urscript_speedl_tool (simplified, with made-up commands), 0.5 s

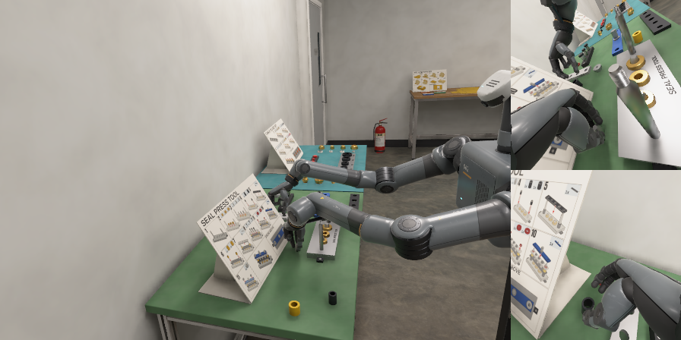R 30 651 1310, -11 88 -46, -97 0 23, 43, tips 17 17 124, 26 77 124, 6 77 124, -13 40 66. L 91 694 1097, 0 100 0, 22 0 -97, 11, tips 17 -33 123, 25 -61 124, 6 -60 125, -13 -40 67. Base. Camera 721, -3 33 94, 100 10 0

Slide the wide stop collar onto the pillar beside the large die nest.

right: speedl(in_tool([0.000, 0.000, 0.000, 0.00, 0.00, 0.00]), a=5)
right: rq_move(140)
right: set_thumb([0.000, 0.000, 0.000])
right: set_index([0.000, 0.000, 0.000])
right: set_middle([0.000, 0.000, 0.000])
right: set_ring([0.000, 0.000, 0.000])
left: speedl(in_tool([0.000, 0.000, 0.000, 0.00, 0.00, 0.00]), a=5)
left: rq_move(255)
left: set_thumb([0.002, -0.020, -0.009])
left: set_index([0.000, 0.008, -0.004])
left: set_middle([0.000, 0.017, -0.006])
left: set_ring([0.000, 0.000, -0.006])
set_base([0.000, 0.000, 0.000])
